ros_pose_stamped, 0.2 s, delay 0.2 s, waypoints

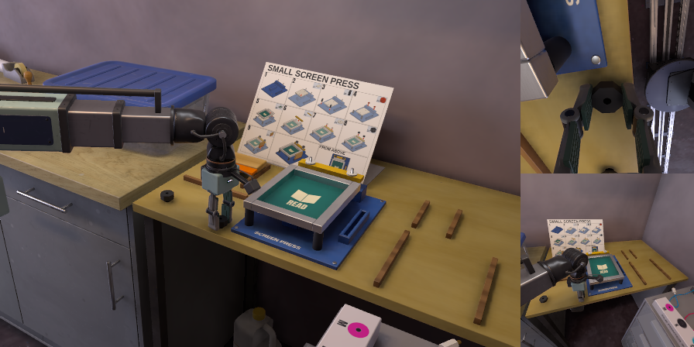R 423 -491 20, 0 0 -100, -99 12 1, 31. Base. Camera -400 -1052 644, 78 44 -45, 51 -86 4
pose: {position: {x: 0.4231, y: -0.4909, z: 0.0199}, orientation: {x: 0.662, y: -0.749, z: -0.003, w: 0.001}}
gripper: {position: 0.0311}
base: {forward: 0.0000, left: 0.0000, turn_left: 0.000}

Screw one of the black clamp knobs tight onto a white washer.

pose: {position: {x: 0.4241, y: -0.4908, z: 0.0259}, orientation: {x: 0.662, y: -0.749, z: -0.003, w: 0.001}}
gripper: {position: 0.0000}
base: {forward: 0.0000, left: -0.0004, turn_left: 0.000}
